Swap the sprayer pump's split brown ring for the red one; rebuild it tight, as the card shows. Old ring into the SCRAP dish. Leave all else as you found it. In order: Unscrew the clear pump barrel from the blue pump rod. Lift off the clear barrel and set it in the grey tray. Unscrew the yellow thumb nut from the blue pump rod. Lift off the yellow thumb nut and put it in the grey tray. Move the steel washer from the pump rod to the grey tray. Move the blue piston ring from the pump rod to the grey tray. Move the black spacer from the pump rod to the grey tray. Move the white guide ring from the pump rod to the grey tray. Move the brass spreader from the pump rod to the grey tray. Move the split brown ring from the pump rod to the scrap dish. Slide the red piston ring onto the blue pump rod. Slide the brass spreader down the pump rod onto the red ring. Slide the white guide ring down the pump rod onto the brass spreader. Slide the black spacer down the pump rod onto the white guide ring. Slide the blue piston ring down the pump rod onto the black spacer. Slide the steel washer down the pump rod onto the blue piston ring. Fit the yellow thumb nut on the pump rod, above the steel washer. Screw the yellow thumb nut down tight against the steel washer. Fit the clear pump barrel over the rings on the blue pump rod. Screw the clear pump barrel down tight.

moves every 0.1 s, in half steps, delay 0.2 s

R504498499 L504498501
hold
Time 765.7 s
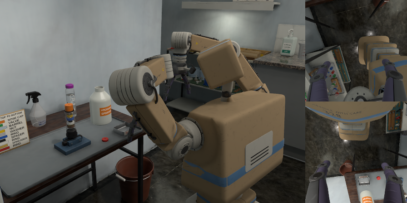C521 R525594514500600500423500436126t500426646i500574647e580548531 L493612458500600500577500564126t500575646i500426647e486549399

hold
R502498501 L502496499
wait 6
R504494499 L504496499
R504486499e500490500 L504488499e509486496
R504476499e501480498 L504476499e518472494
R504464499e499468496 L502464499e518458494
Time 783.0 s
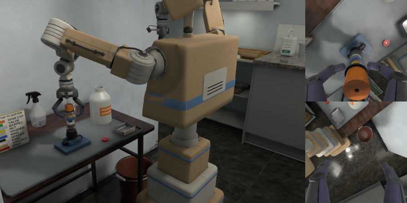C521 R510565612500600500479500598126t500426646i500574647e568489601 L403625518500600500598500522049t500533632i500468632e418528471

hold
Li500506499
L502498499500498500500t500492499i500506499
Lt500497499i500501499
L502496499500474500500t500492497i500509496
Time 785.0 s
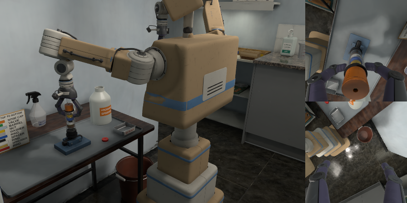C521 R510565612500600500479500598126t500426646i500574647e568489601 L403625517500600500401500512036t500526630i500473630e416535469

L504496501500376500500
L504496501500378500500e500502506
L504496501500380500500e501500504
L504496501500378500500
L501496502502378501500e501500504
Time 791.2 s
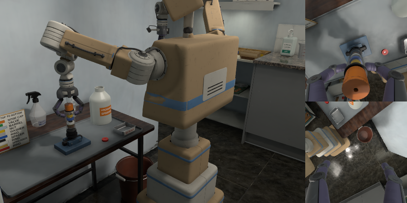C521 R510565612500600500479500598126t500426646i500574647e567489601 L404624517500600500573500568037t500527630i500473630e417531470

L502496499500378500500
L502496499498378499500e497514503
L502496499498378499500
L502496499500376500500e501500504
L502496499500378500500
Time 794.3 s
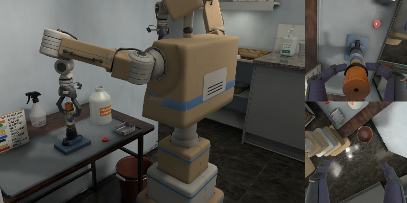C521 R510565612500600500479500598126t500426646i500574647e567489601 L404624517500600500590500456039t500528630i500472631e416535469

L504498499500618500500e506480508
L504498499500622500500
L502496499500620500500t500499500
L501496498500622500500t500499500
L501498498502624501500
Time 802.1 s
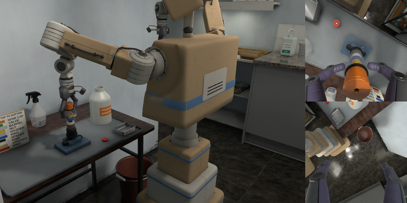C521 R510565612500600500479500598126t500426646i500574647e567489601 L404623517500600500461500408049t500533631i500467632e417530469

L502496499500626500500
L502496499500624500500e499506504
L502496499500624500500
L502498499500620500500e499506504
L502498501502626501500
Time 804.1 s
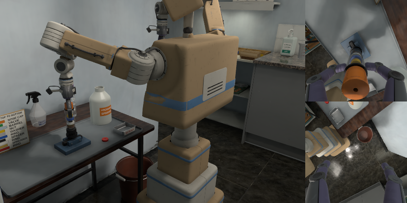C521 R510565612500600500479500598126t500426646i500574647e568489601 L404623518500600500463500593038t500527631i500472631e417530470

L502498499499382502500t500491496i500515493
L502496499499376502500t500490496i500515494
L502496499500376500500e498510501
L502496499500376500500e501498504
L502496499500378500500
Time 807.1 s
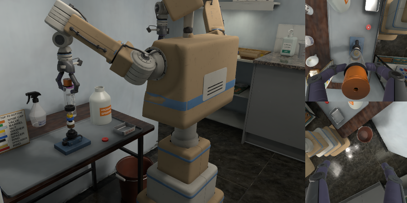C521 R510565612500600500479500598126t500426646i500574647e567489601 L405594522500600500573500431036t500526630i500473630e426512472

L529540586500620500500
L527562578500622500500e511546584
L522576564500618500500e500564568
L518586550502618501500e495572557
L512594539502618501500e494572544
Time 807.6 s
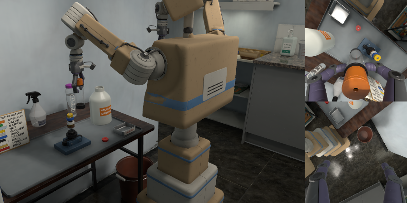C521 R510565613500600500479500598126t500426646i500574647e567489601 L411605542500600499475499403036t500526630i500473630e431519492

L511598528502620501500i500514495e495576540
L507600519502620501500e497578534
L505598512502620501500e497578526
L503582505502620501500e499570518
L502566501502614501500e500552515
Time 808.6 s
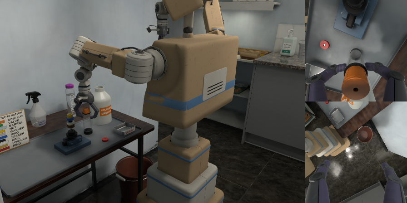C521 R510565612500600500479500598126t500426646i500574647e568489601 L414643550500600500404500528036t500526630i500473630e430547503

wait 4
L501498496
hold
hold
hold
Lt500495498i500507498
Lt500499500i500501500
L503498497500502500500t500502500i500498500
L503494497t500505500i500497500
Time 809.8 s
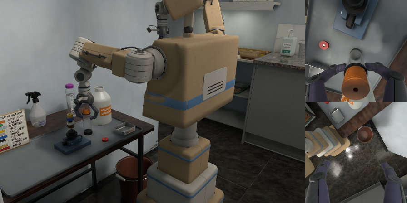C521 R510565613500600500479500598126t500426646i500574647e568489602 L414643550500600500404500527037t500526630i500473630e430547503

L501470496t500508503i500494504
L501442496t500507503i500494504
L501410496t500504502i500496502
L501396496500506500500t500501501i500499500
L501410490500542500500
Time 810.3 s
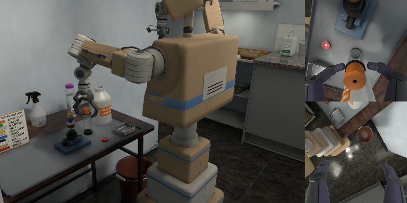C521 R510565613500600500479500598126t500426646i500574647e568489602 L414635550500600500404500528052t500535633i500466634e429540501

L499438479500580500500
L491458463498604499500
L487466449498608499500e488470461
L485474440500606500500e480478451
L482478435501608498500e476486444
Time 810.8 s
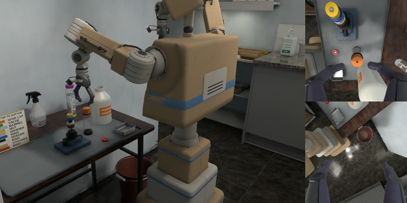C521 R510565613500600500479500598126t500426646i500574647e568489601 L412618545500600500433500575053t500535633i500466634e428527494

L484486436501606498500e477492446
L484492436500606500500e480496449
L483496433500606500500e481500447
L482496435500608500500e484500450
L486502443500608500500e487504457
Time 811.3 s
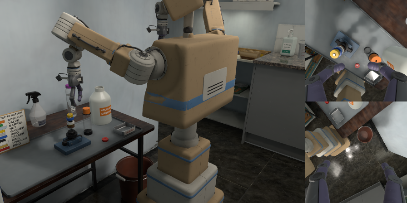C521 R510565612500600500479500598126t500426646i500574647e568489601 L407614530500600500521499598053t500535633i500466634e422524478

L490506454499608502500e491504464
L492508467499608502500
L497508481498600499500
L499504489498566499500
L501500496500528500500
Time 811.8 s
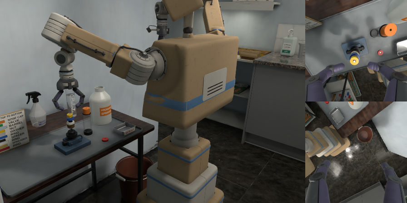C521 R510565612500600500479500598126t500426646i500574647e567489601 L404616518500600500591500541053t500535633i500466634e420523470

hold
hold
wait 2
L504498501
hold
L504496501
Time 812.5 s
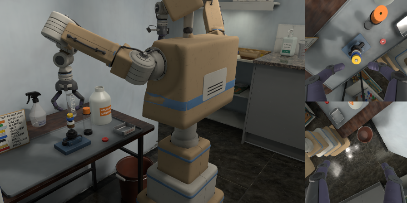C521 R510565612500600500479500598126t500426646i500574647e567489601 L403616517500600500598500521053t500535633i500466634e420523469

hold
hold
L502498499
L502512499t500494497i500505497
L502536499
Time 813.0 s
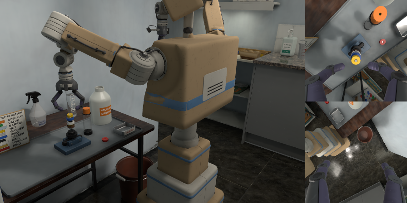C521 R510565612500600500479500598126t500426646i500574647e567489601 L404616517500600500598500521053t500535633i500466634e420523470

L502544499
L501532498t500499499i500503499
L502514499i500505500
Lt500496500i500505500
Lt500495499i500502499
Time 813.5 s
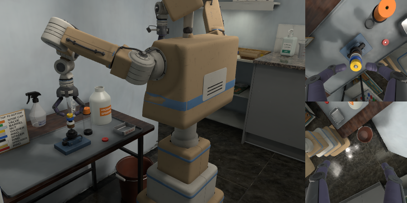C521 R510565612500600500479500598126t500426646i500574647e567489601 L404624517500600500598500521041t500529630i500472631e418528471

L502498499t500492498i500505497
Lt500500499i500503499
Lt500498499i500508498
Lt500499502i500503502
Li500503502
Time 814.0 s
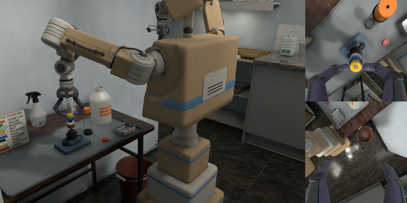C521 R510565612500600500479500598126t500426646i500574647e567489601 L404624517500600500598500521029t500524629i500478629e418528471

L502496501500498500500t500497501i500498501
Lt500496500i500498500
Lt500496500i500498500
L502498499t500496500
L502498499500490500500t500499498i500506498
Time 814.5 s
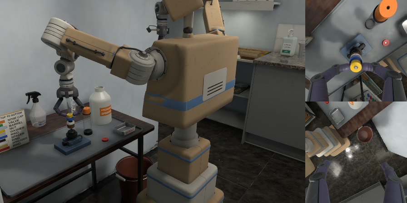C521 R510565612500600500479500598126t500426646i500574647e567489601 L404624518500600500598500522025t500519630i500478630e418528471

L502498499500450500500t500494496i500513494
L501498498500406500500t500490493i500519490e491526495
L502496499500382500500t500491495i500516492
L502496499499380502500t500494497i500510496
L502496499499380502500t500493497i500511496
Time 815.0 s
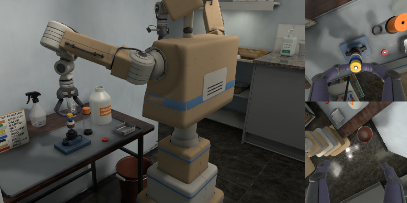C521 R510565612500600500479500598126t500426646i500574647e567489601 L404625518500600500572500569020t500518629i500481629e417532470

L502496499500378500500t500491496i500513494e498512501
L502496499500378500500t500490495i500516492
L502496499500376500500t500489494i500517491
L504496499500378500500t500488493i500518490e499506504
L504496499500378500500e502494507
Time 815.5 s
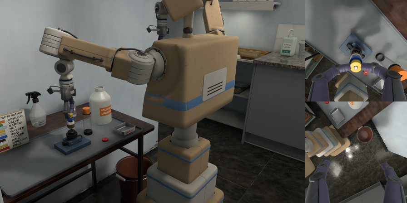C521 R510565612500600500479500598126t500426646i500574647e568489601 L404624518500600500474500596020t500518629i500481630e416535468

L504496499500378500500
R504498499 L504496499500378500500e500502506
L504496499500378500500
L504496499498376499500e502498509
L504496499500376500500
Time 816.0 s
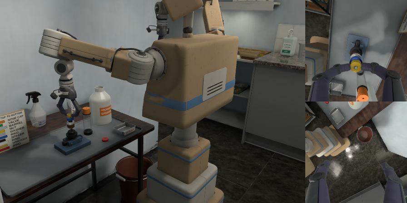C521 R510564612500600500479500598126t500426646i500574647e568489601 L403624517500600500403500523020t500518629i500481630e416535468

L504496499500376500500e502496507
L504496499500376500500
L504496499500378500500e502498509
L504496501500378500500e502498509
L504496501500380500500
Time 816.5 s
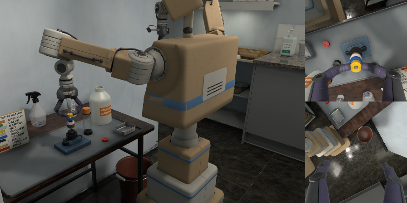C521 R510564612500600500479500598126t500426646i500574647e568489601 L404624517500600500435500424020t500518629i500481630e416535468

L504496501500378500500e500502506
L504496501500376500500
L504496501500376500500e502496507
L504496501500374500500e501498504
L502496501500378500500
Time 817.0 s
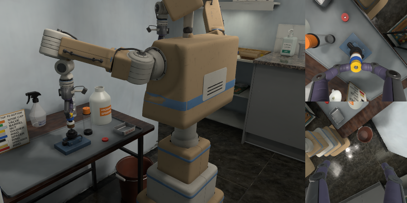C521 R510565612500600500479500598126t500426646i500574647e568489601 L404624517500600500535500406020t500518629i500481630e416535469

L502496501500386500500
L502496499500426500500
L502496499499470502500
Lt500490495i500516492
Lt500494497i500510496
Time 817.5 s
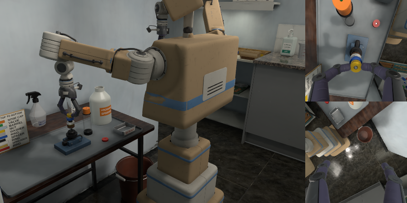C521 R510565612500600500479500598126t500426646i500574647e568489601 L404624517500600500590500457020t500518629i500481630e415537468

Lt500497499i500506498
Lt500499499i500502499
Lt500501500i500499500
L502498499500502500500t500503500i500497500
L502498499500510500500t500503500i500497500
L502498499500550500500e503490505
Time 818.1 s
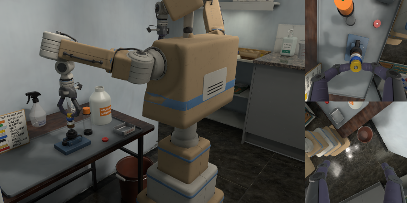C521 R510565612500600500479500598126t500426646i500574647e568489601 L404624517500600500590500456024t500520630i500479630e415537468

L502496501500592500500t500502500
L502496501500616500500
L502496499501622498500e506480508
L502498499501622498500t500501500
L502496499500624500500i500499500
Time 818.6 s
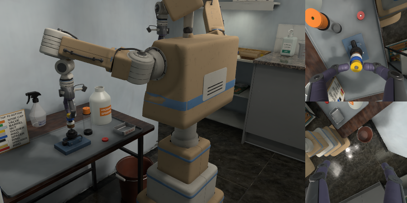C521 R510565612500600500479500598126t500426646i500574647e568489601 L404624517500600500536500407029t500523630i500477630e416534469

L502498499500622500500
L502496501502622501500
L502498499500622500500e501498504
L502498499500622500500e499506504
L502498499500620500500
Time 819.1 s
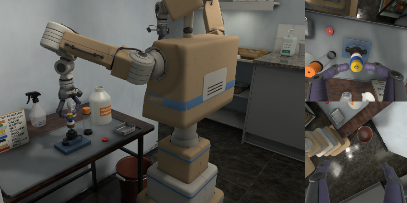C521 R510564612500600500479500598126t500426646i500574647e568489601 L404624517500600500434500425031t500524630i500476631e417531470

L502498499500622500500e499506504
L502496499500624500500
L502496499500624500500e500502506
L502496501500622500500
L502498499500622500500e499506504
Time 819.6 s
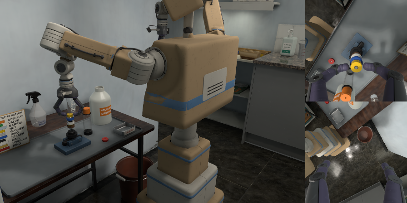C521 R510565612500600500479500598126t500426646i500574647e568489601 L404624517500600500403500522031t500524630i500476631e417531470

L502496499502622501500
L502498499502622501500e499504502
L502496499500624500500
L502498499500624500500e499506504
L502496501500622500500
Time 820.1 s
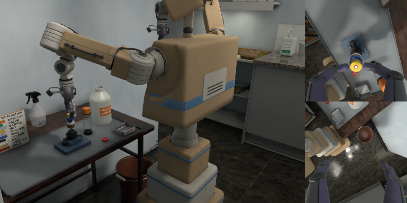C521 R510565612500600500479500598126t500426646i500574647e568489601 L404624517500600500473500596031t500524630i500476631e417531470

L502498499500624500500e499506504
L502496499500622500500
L502498499502624501500e499502502
L502496499502622501500
L502496499500614500500
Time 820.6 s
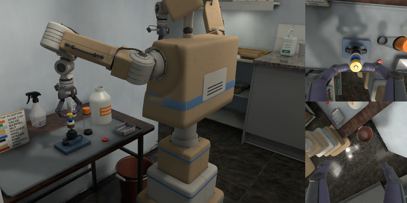C521 R510564612500600500479500598126t500426646i500574647e568489601 L404624517500600500572500569031t500524630i500476631e417530470

L502496501500574500500
hold
L502498499
hold
Lt500495500i500505500
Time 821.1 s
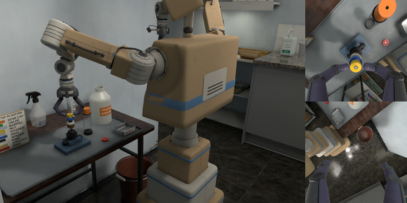C521 R510565612500600500479500598126t500426646i500574647e568489601 L404624518500600500598500521031t500524630i500476631e418529471

hold
Li500505500
Lt500498500i500501500
L502498499500498500500t500501500i500503499
Lt500498498i500507496
L502498499500490500500t500495497i500512494
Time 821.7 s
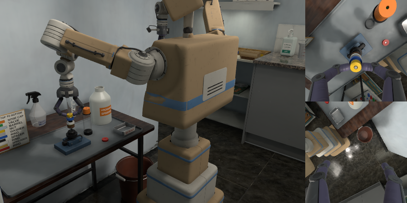C521 R510565612500600500479500598126t500426646i500574647e568489601 L404624517500600500598500522023t500519630i500480631e418529470

L502498499500452500500t500494497i500512494
L502496499499408502500t500494497i500512495
L504496499499384502500t500493497
L504496501500376500500
L504496501500376500500
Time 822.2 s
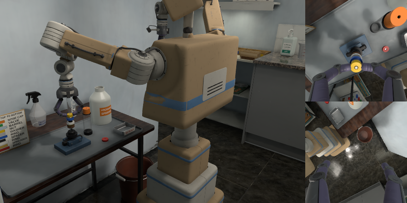C521 R510565612500600500479500598126t500426646i500574647e568489601 L404624517500600500580500560020t500519629i500482630e417532470

L502496499500378500500t500494497i500512495
L502496499500378500500e499508504
L504496499500378500500
L504496501499376502500e502498509
L502498501500378500500
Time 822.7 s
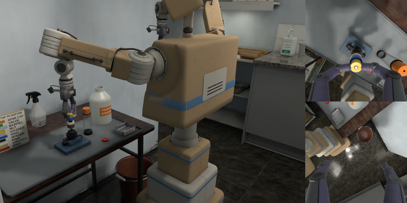C521 R510565612500600500479500598126t500426646i500574647e568489601 L404624517500600500485500599020t500519629i500482630e416535468

L502496501500376500500e502498509
L502496499500374500500e501500504
L502496499500378500500
L502498499500378500500e500502506
L502498499500380500500
